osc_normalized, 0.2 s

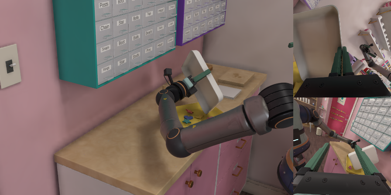R 442 -98 326, -26 96 -7, 93 27 25, 80. L 572 209 217, 45 -87 22, -67 -17 72, 3. Camera -673 757 693, 89 -22 -40, -24 -97 1

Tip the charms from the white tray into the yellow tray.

[0.000, 0.000, 0.000, 0.000, 0.000, 0.000, -1.00, -0.011, 0.094, 0.012, -0.126, -0.021, 0.007, 1.00]
